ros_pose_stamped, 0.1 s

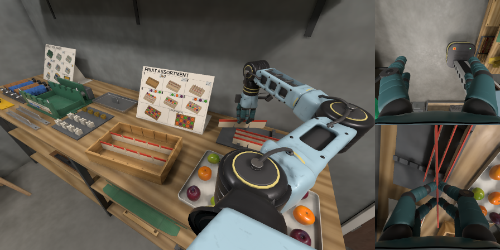R 136 -697 141, -1 -1 -100, -42 91 -1, 0, tips 19 -7 130, 19 6 131, -19 6 131, -19 -6 131. L 320 383 297, 0 0 -100, 0 -100 0, 112, tips 19 66 131, 19 -66 131, -19 -66 131, -19 66 131. Base. Head -62 38. Camera 91 -78 556, 37 -70 -61, -89 -46 0
right_pose: {position: {x: 0.1357, y: -0.6972, z: 0.1406}, orientation: {x: 0.217, y: -0.976, z: 0.004, w: 0.004}}
right_gripper: {position: 0.0000}
right_thumb: {thumb_x: 0.0185, thumb_y: -0.0066, thumb_z: 0.1298}
right_index: {index_x: 0.0186, index_y: 0.0059, index_z: 0.1308}
right_middle: {middle_x: -0.0186, middle_y: 0.0062, middle_z: 0.1305}
right_ring: {ring_x: -0.0186, ring_y: -0.0064, ring_z: 0.1305}
left_pose: {position: {x: 0.3200, y: 0.3834, z: 0.2972}, orientation: {x: 1.000, y: 0.000, z: 0.000, w: 0.000}}
left_gripper: {position: 0.1117}
left_thumb: {thumb_x: 0.0186, thumb_y: 0.0661, thumb_z: 0.1310}
left_index: {index_x: 0.0186, index_y: -0.0661, index_z: 0.1311}
left_middle: {middle_x: -0.0186, middle_y: -0.0661, middle_z: 0.1311}
left_ring: {ring_x: -0.0186, ring_y: 0.0661, ring_z: 0.1310}
base: {forward: 0.0000, left: 0.0000, turn_left: 0.000}
head: {pan: -1.089, tilt: 0.660}

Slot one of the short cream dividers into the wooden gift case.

right_pose: {position: {x: 0.1840, y: -0.6512, z: 0.1400}, orientation: {x: 0.326, y: -0.945, z: -0.002, w: 0.001}}
right_thumb: {thumb_x: 0.0185, thumb_y: 0.0127, thumb_z: 0.1183}
right_index: {index_x: 0.0186, index_y: -0.0255, index_z: 0.1081}
right_middle: {middle_x: -0.0186, middle_y: -0.0243, middle_z: 0.1088}
right_ring: {ring_x: -0.0186, ring_y: 0.0249, ring_z: 0.1086}
left_pose: {position: {x: 0.3201, y: 0.3834, z: 0.2972}, orientation: {x: 1.000, y: 0.000, z: 0.000, w: 0.001}}
head: {pan: -1.086, tilt: 0.660}
